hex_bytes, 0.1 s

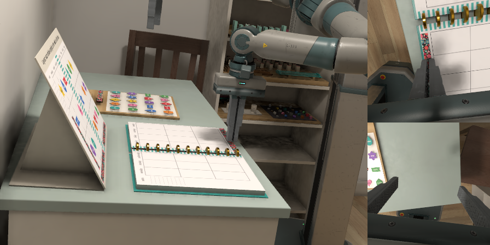R -83 247 2075, 0 100 0, 12 0 99, 128. L 181 444 1426, 0 100 0, -99 0 -14, 3. Base. Camera 478, 3 28 96, 99 -11 0

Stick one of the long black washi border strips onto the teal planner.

80080080080080080000080280382E800800800F29800800800
